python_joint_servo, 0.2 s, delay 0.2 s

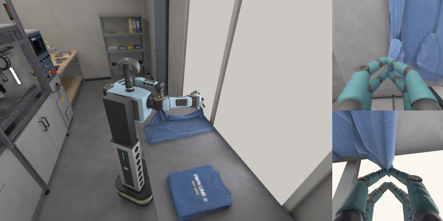R joints 93 63 -112 80 61 -56 -4, 599 -498 934, 43 -36 -83, 78 61 14, 0, tips 18 -6 131, 19 9 131, -19 6 132, -19 -4 132. L joints 92 -4 -90 91 -92 88 -53, 357 -122 1002, 6 -2 -100, -85 -53 -4, 0, tips 19 2 131, 19 -7 133, -19 -7 132, -19 7 132. Torso joints 727. Base. Camera -815 -662 1810, 77 32 -56, 39 -92 1
right.servo_j([1.627, 1.108, -1.957, 1.404, 1.058, -0.969, -0.069])
right.gripper.move(0.000)
right.move_thumb(0.018, -0.006, 0.131)
right.move_index(0.019, 0.009, 0.131)
right.move_middle(-0.019, 0.006, 0.132)
right.move_ring(-0.019, -0.004, 0.132)
left.servo_j([1.607, -0.066, -1.577, 1.597, -1.598, 1.542, -0.919])
left.gripper.move(0.000)
left.move_thumb(0.019, 0.002, 0.131)
left.move_index(0.019, -0.007, 0.133)
left.move_middle(-0.019, -0.007, 0.132)
left.move_ring(-0.019, 0.007, 0.132)
torso.move(0.727)
base.move(0.000, 0.000, 0.000)

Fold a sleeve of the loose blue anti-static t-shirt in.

right.servo_j([1.634, 1.186, -1.956, 1.465, 1.040, -0.968, -0.084])
right.move_thumb(0.018, 0.022, 0.112)
right.move_index(0.019, -0.032, 0.100)
right.move_middle(-0.019, -0.034, 0.098)
right.move_ring(-0.019, 0.038, 0.096)
left.servo_j([1.607, -0.121, -1.577, 1.590, -1.598, 1.542, -0.872])
left.move_thumb(0.018, -0.027, 0.111)
left.move_index(0.019, 0.035, 0.097)
left.move_middle(-0.019, 0.035, 0.097)
left.move_ring(-0.019, -0.035, 0.097)
base.move(0.015, 0.011, 0.000)
